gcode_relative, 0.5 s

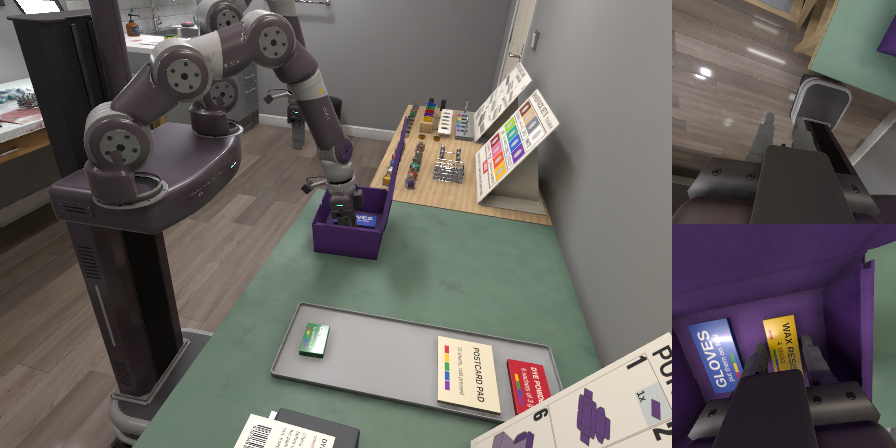R 448 63 18, 22 1 -98, 3 -100 0, 49. L 231 365 125, 0 0 -100, 8 -100 0, 28. Base. Camera 563 -820 574, -15 85 -51, 98 20 5

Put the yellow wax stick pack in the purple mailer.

T1 G91 G1 X-0.2 Y-0.4 Z21.6 A0.0 B0.0 C0.0 S49.0
